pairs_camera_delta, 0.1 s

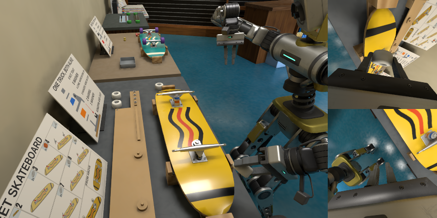R 295 -212 938, 8 94 33, -96 -2 28, 19. L 235 172 612, -68 30 67, -70 -53 -48, 52. Base. Camera 645, -1 -83 -56

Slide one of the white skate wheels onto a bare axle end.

R: rotation rx=+0.0 ry=+0.0 rz=+0.0 | L: position x=-4 y=-45 z=+29 rotation rx=-14.1 ry=+3.4 rz=+15.3 grip=-10 | base forward=+0 left=+0 turn_left=+0.0
